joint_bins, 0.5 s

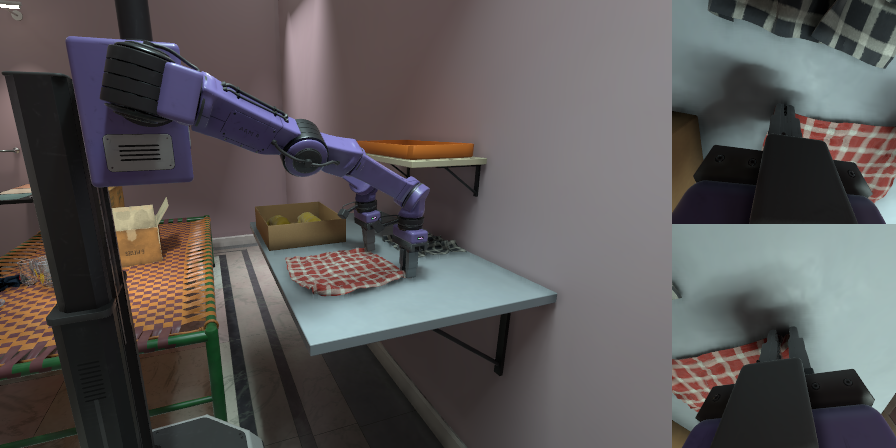R joints 73 -7 29 12 -13 -74 35, 639 -131 814, 0 0 -100, 0 -100 0, 17. L joints 81 -1 46 37 -45 -61 52, 632 83 818, 11 0 -99, 1 -100 0, 2. Torso joints 841. Base. Camera 129 -902 1191, 35 90 -26, 93 -37 -1

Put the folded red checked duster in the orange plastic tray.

130 121 67 128 191 131 122 29 128 128 128 128 128 128 128 1 128 128 128 128
